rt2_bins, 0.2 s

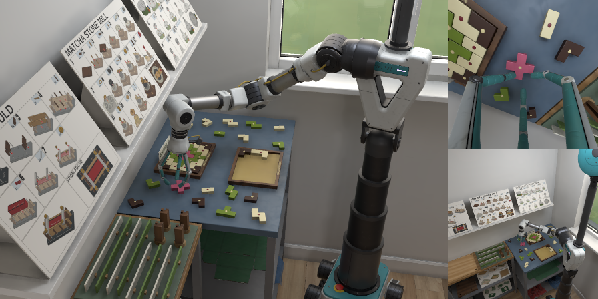R 354 -672 925, 9 -9 -99, 95 31 6, 39, tips 0 -26 199, 22 13 199, -22 13 199. Base. Camera 1788 285 2198, -74 -39 -55, -46 89 0

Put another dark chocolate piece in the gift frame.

0 157 111 128 127 125 123 198 128 128 128 128 128 128 128 128 128 128 128 128
